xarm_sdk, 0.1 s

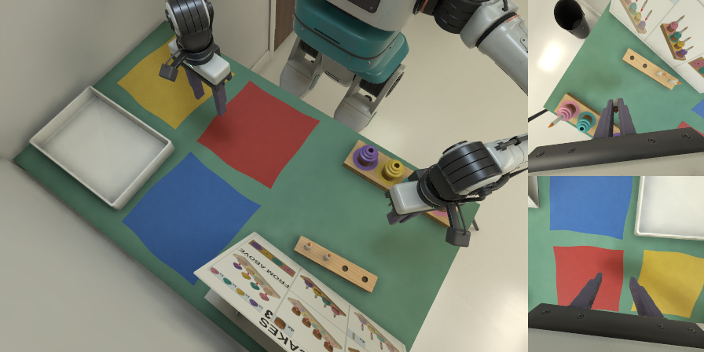R 476 -105 915, 0 0 -100, 0 -100 0, 64. L 433 400 915, 1 1 -100, 76 -65 0, 11. Base. Camera 749 289 1590, -28 -23 -93, -64 77 0
right.set_servo_cartesian([476.3, -104.7, 914.9, 179.8, 0.0, 0.0])
right.set_gripper_position(424)
left.set_servo_cartesian([433.4, 399.9, 915.1, 179.8, -1.0, 49.7])
left.set_gripper_position(72)
base.move(0.0, 0.0, 0.0)

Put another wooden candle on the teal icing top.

right.set_servo_cartesian([476.3, -104.7, 915.2, 179.7, -0.1, 0.0])
left.set_servo_cartesian([390.3, 403.6, 915.3, 180.1, -0.4, 49.7])
left.set_gripper_position(53)
base.move(-0.1, 0.0, 0.0)
